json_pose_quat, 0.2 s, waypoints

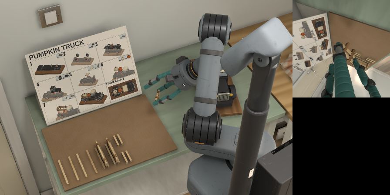R 548 25 169, 51 47 -71, -53 -48 -70, 65. Base. Camera -516 731 1519, 58 -36 -73, -55 -83 -2
{"arm": {"position": [0.548, 0.025, 0.169], "rotation": [0.346, -0.848, 0.373, -0.151], "gripper": 0.065}, "base": [0.000, 0.000, 0.000]}

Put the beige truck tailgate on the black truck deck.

{"arm": {"position": [0.569, -0.029, 0.178], "rotation": [0.329, -0.815, 0.441, -0.181], "gripper": 0.050}}
